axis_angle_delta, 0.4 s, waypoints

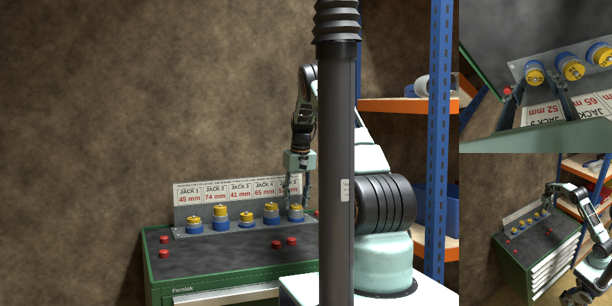R 683 -115 76, 21 1 -98, -2 100 0, 54. Base. Camera -647 432 440, 96 -23 -13, -24 -97 -3

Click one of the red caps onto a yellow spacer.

position: 0.0 0.1 1.2; rotation: 0.56 0.83 0.05 0.1
base: 0.0 0.0 0.0
